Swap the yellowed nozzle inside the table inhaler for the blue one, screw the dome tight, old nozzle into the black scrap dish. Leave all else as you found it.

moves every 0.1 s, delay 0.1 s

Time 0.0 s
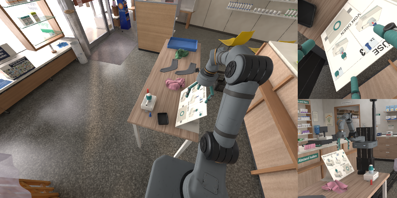C550 R584645376499600501538499592128e575551321

hold
B505500500
B519500500
B534500500
B542500500
B539499500
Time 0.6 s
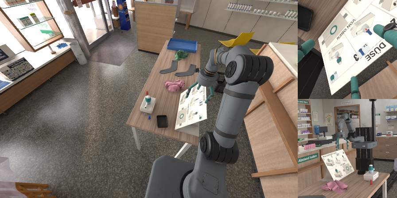C550 R584645376499600501538499592128e575551321

B526499501
hold
hold
hold
hold
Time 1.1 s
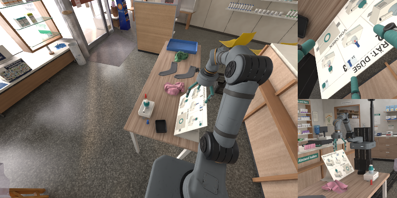C550 R585644377499600501538499592128e575551322

hold
hold
hold
hold
hold
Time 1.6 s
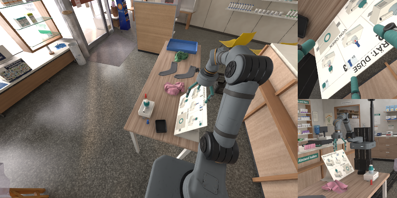C550 R584644377499600501538499592128e575551321

R490496503500502500460
R477493505500505500460
R459497508500508500460
R445504510499510500460
R438510513499512500460
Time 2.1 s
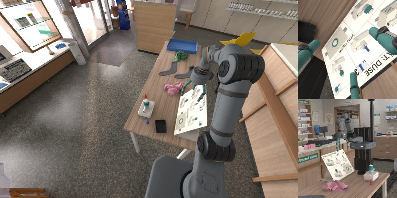C550 R572643379499600501546499589108e569551322

R436513514500514500460
R436515513500515500464
R436515513500515500500
R437516513500515500500
R437517513500515500500
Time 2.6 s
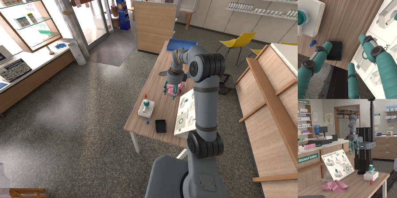C550 R534652387500600500570500571058e545557333

R437518513500515500500
R439518513501515500500
R444517512501513501500
R451516510501510501500
R463513509501507500500
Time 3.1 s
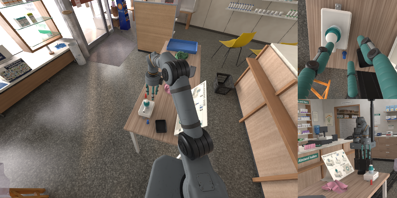C550 R503661393500600499586500551058e523569341

R473510507501505500500
R486505504
hold
hold
R501500500500500501500
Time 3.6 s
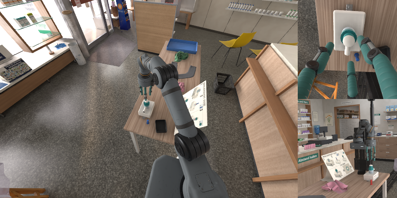C550 R496664395500600500588500547058e518574343

hold
R500503500
R502514500
R504528500
R503534500
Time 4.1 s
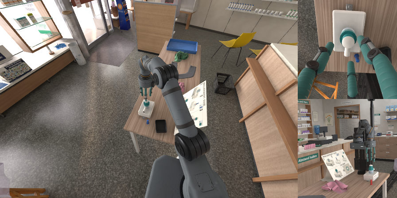C550 R497670395500600500588500548058e518576345

R500533500
R499526500
R500519500
R500510500
hold
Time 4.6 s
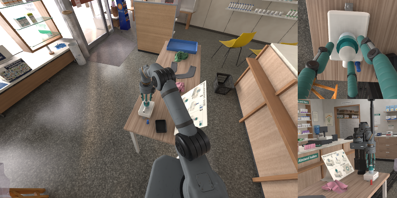C550 R497683395500600499588500547058e517581347

hold
R500500500500500500463
hold
hold
hold
hold
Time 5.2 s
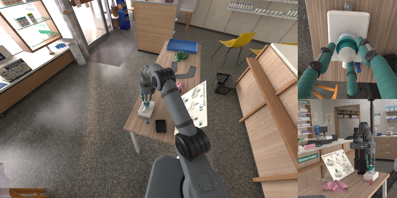C550 R497683395500600500588500547047e517581347

hold
hold
hold
hold
hold
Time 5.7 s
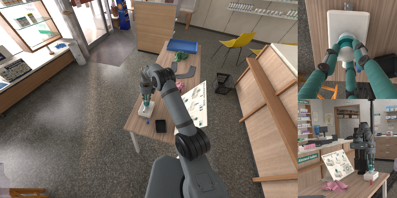C550 R497683395500600499588500547032e517581347

hold
hold
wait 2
R500499502500484500500
R500499502500467500500
R501499502501454500500
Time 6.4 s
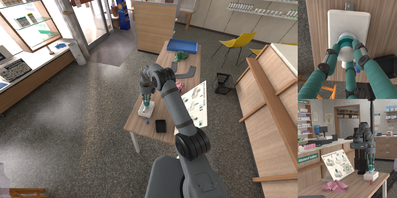C550 R497683395500600499580500560032e517582347

R501499502501447500500
R501499502500444500500
R501499502500443500500
R501499502500443500500
R501499502500444501500
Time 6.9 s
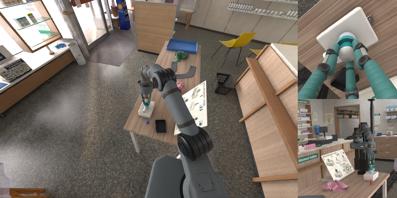C550 R497682395500600500494500600031e518582347

R501499502500444501500
R501499502500444500500
R501499502500444500500
R501499502500444501500
R501499502500444500500
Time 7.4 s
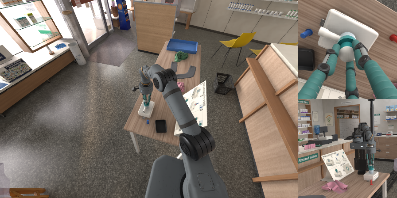C550 R497682395501600500411500546031e519583347

R501499502500444500500
R501499502500444500500
R501499502500444500500
R501499502500444500500
R501499502500443500500
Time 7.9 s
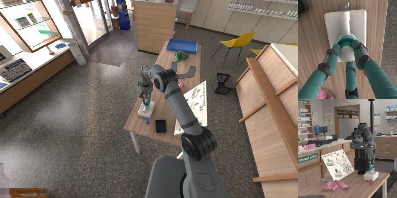C550 R497682395500600500415500447031e520583347

R501499502500444500500
R501499502500444500500
R501499502500444500500
R501499502500444500500
R501499502500444500500
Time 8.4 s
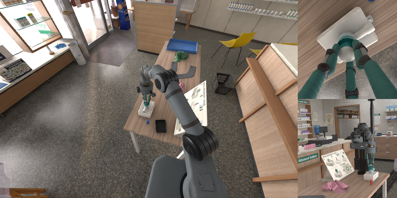C550 R497682395500600500492500400031e521584347

R501499502500444500500
R501499502500443500500
R501499502500444500500
R501499502500448500500
R501499502500456500511
